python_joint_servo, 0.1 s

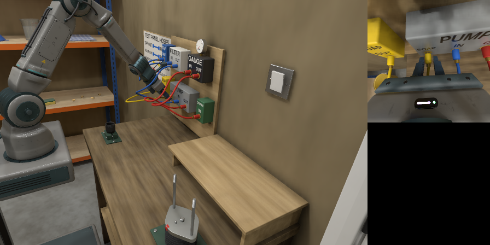R joints -19 29 -3 111 -93 8 110, 658 140 169, 66 3 -75, -3 -100 -6, 23. Torso joints 516. Camera 127 -888 582, 47 77 -43, 86 -51 5
arm.servo_j([-0.324, 0.505, -0.046, 1.940, -1.624, 0.144, 1.917])
arm.gripper.move(0.023)
torso.move(0.516)

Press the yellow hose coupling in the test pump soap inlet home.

arm.servo_j([-0.323, 0.509, -0.044, 1.931, -1.589, 0.145, 1.881])
arm.gripper.move(0.001)
